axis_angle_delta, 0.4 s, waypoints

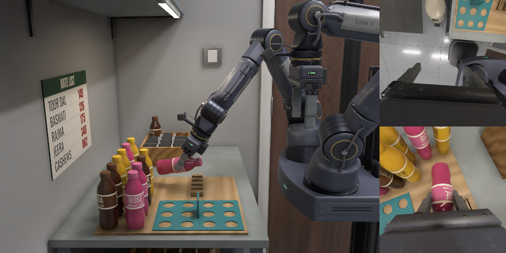R 531 9 94, 51 -14 -85, -26 -96 0, 50. L 218 382 335, 0 0 -100, 0 -100 0, 110. Base. Camera 438 1218 510, 5 -97 -23, -100 -5 -2

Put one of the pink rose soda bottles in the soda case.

right position: -3.2 -3.4 2.7; rotation: 0.24 0.96 0.11 26.7; gripper: 4.5
left position: 0.0 0.0 0.0; rotation: 0.68 -0.73 0.05 0.1
base: 0.0 0.0 0.0
